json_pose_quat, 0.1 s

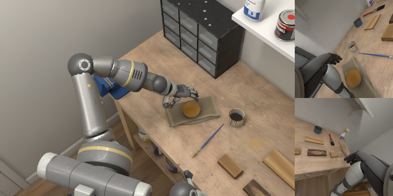R 535 18 338, 0 0 -100, 100 0 0, 81, tips 13 -10 103, 18 89 104, 3 90 105, -11 90 102, -24 88 86. L 404 516 157, 0 0 -100, -93 -37 0, 81, tips 13 20 98, 18 -98 99, 3 -99 100, -10 -99 97, -23 -94 81. Camera 475 -273 1444, -15 53 -84, 99 11 -11
{"right": {"position": [0.535, 0.018, 0.338], "rotation": [0.000, -0.707, -0.707, -0.001], "gripper": 0.081, "thumb": [0.013, -0.010, 0.103], "index": [0.018, 0.089, 0.104], "middle": [0.003, 0.090, 0.105], "ring": [-0.011, 0.090, 0.102], "little": [-0.024, 0.088, 0.086]}, "left": {"position": [0.404, 0.516, 0.157], "rotation": [0.002, -0.829, 0.560, -0.001], "gripper": 0.081, "thumb": [0.013, 0.020, 0.098], "index": [0.018, -0.098, 0.099], "middle": [0.003, -0.099, 0.100], "ring": [-0.010, -0.099, 0.097], "little": [-0.023, -0.094, 0.081]}}

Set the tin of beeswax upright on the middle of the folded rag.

{"right": {"position": [0.535, 0.019, 0.338]}, "left": {"position": [0.396, 0.504, 0.173], "rotation": [0.000, -0.828, 0.560, -0.001], "thumb": [0.013, 0.021, 0.098], "middle": [0.004, -0.098, 0.100], "ring": [-0.010, -0.100, 0.097], "little": [-0.024, -0.096, 0.079]}}
